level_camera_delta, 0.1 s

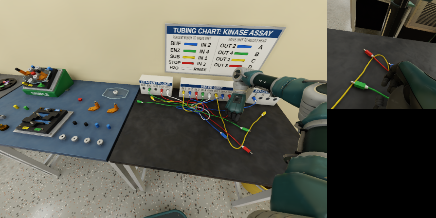R 382 489 390, 29 95 -13, -59 7 -80, 10, tips 18 29 106, 18 65 108, 6 43 74, -10 40 66, -22 39 59. Base. Head -12 46. Camera 530, 0 72 69, 100 0 0

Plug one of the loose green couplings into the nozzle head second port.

R504502496500498500501t500500500i500500500m500500499r500500500l500500499 B500500500
